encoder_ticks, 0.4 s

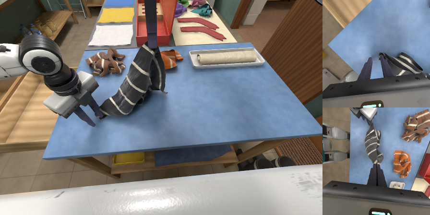R joints 110 7 -84 66 105 -105 -28, 492 -13 1052, 0 0 -100, 100 1 0, 2. L joints 92 52 -99 118 88 -84 126, 397 212 831, 0 0 -100, 87 -50 0, 31. Torso joints 295. Base. Head -5 56. Camera 141 -6 1252, 56 -5 -83, -9 -100 0
3300,2129,1088,2805,3246,855,1730,2,3097,2642,927,3388,3048,1097,3478,31,295,0,0,2048,1991,2685

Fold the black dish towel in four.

3300,2129,1088,2805,3247,855,1731,1,3089,2620,907,3363,3033,1121,3478,31,295,0,0,2048,1991,2685
